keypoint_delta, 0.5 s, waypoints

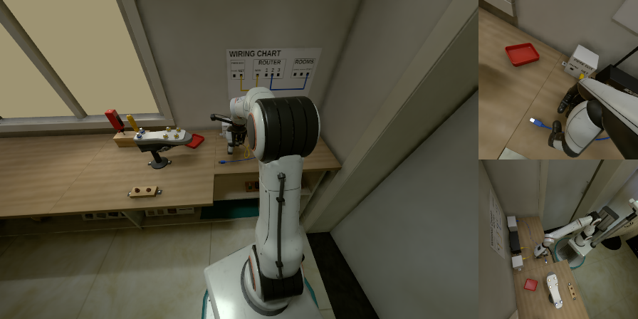R -54 589 648, -14 94 -32, -5 32 95, 9, tips 24 45 154, 25 89 157, 9 62 105, -14 57 94, -31 55 85. Base. Camera 1424, 0 71 71, 100 0 0

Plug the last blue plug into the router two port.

R475525482501502507501498495t500503499i500494500m500500500r500499500l500500500 B500500500
